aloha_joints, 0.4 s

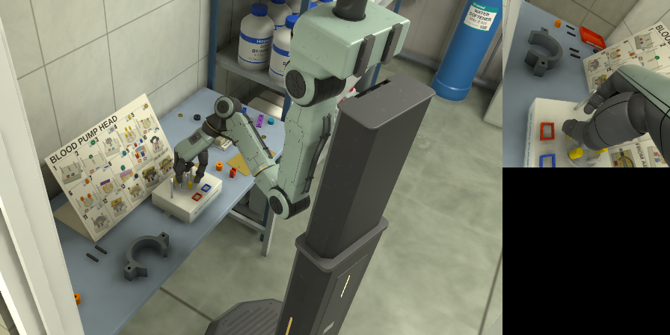R joints 4 -6 122 40 -105 -66, 407 105 131, 0 3 -100, 24 97 3, 10, tips 41 45 148, 20 94 152, 7 53 103, -13 48 85. Torso joints 784. Base. Camera -517 806 1257, 50 -54 -68, -66 -75 10
[0.079, -0.103, 2.135, 0.692, -1.837, -1.149, 0.08, 0.041, 0.045, 0.148, 0.020, 0.094, 0.152, 0.007, 0.053, 0.103, -0.013, 0.048, 0.085, 0.784, 0.000, 0.000, 0.000]

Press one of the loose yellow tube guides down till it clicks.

[0.059, -0.106, 2.138, 0.681, -1.827, -1.138, 0.29, 0.071, 0.124, 0.088, 0.033, 0.170, 0.118, 0.006, 0.183, 0.123, -0.023, 0.173, 0.117, 0.784, 0.000, 0.000, -0.002]
